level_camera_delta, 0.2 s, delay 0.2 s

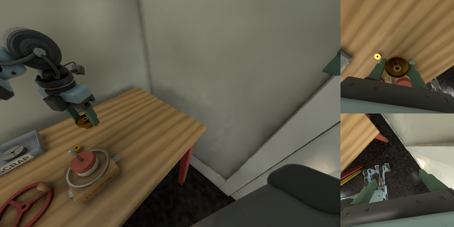R 319 67 202, 0 100 0, 93 0 35, 110. L -274 268 257, 0 100 0, 98 0 -21, 57. Base. Camera 411, 0 68 73, 100 0 0

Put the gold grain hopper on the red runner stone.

R500500500 L518446423500500500486
